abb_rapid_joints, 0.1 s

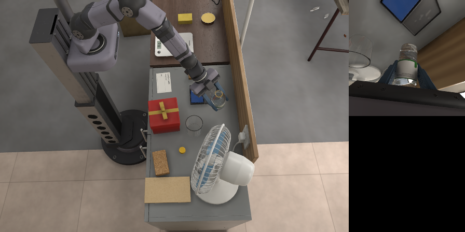R joints 19 50 97 62 -8 152, 623 -226 115, 52 -31 -80, 75 61 25, 58. Torso joints 911. Camera 465 -804 1162, -5 45 -89, 100 -1 -6
MoveAbsJ [18.6,50.4,96.8,62.1,-8.1,152.4], vmax, fine, tool0;
g_MoveTo 58.0;
Set_torso [911.5];

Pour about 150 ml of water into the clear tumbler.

MoveAbsJ [20.0,49.8,96.8,67.9,-3.8,154.2], vmax, fine, tool0;
g_MoveTo 54.5;
